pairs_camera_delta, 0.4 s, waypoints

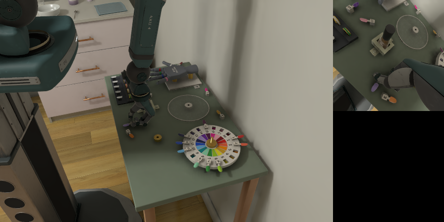R -121 54 1031, -55 76 36, 76 27 59, 0, tips 55 44 117, 21 47 121, 5 34 82. Base. Camera 1517, -2 -77 -64

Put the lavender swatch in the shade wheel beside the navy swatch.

position x=-1 y=+2 z=+5 rotation rx=+0.0 ry=+0.6 rz=+0.4 thumb thumb_x=+0 thumb_y=-1 thumb_z=+0 index index_x=+0 index_y=+0 index_z=+0 middle middle_x=+0 middle_y=+0 middle_z=+0 | base forward=+0 left=+0 turn_left=+0.0
